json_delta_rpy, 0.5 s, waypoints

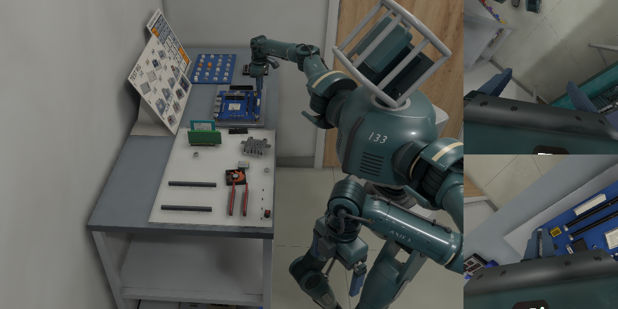R -66 -798 909, 0 0 -100, 82 58 0, 7. L 413 264 1114, 0 0 -100, 0 100 0, 110. Base. Camera 880 701 1916, -37 -70 -62, -87 49 -4

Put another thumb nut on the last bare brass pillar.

{"right": {"position": {"x": 38.0, "y": 18.0, "z": 47.0}, "rotation": {"roll": 0.0, "pitch": -0.1, "yaw": 17.9}, "grip": 0.30}, "left": {"position": {"x": 0.0, "y": -1.3, "z": 0.9}, "rotation": {"roll": 0.1, "pitch": 0.0, "yaw": 0.0}}, "base": {"forward": 0.0, "left": -0.1, "turn_left": 0.0}}
